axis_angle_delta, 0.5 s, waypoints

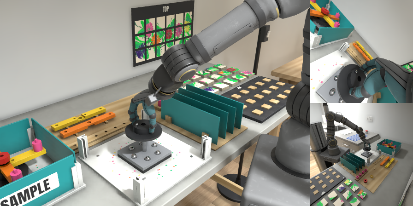R 444 134 99, 0 0 -100, 94 -35 0, 45, tips 13 10 105, 20 67 105, 5 68 105. Base. Camera 133 714 478, 39 -81 -43, -90 -43 0

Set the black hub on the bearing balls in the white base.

position: -0.1 -0.1 -2.0; rotation: -0.89 0.29 -0.34 0.8; gripper: 3.0; thumb: 0.2 1.7 -0.3; index: -0.1 -0.9 -0.1; middle: 0.0 -0.8 -0.1
base: 0.0 0.0 0.0
